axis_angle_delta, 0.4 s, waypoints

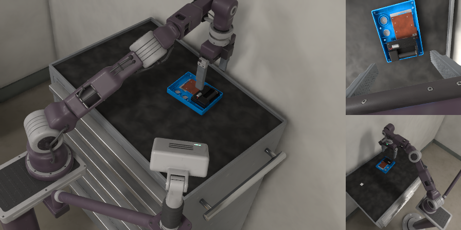R 638 -92 122, 0 0 -100, 99 14 0, 110. Camera -183 -699 1061, 49 45 -75, 74 -67 9

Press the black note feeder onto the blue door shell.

done
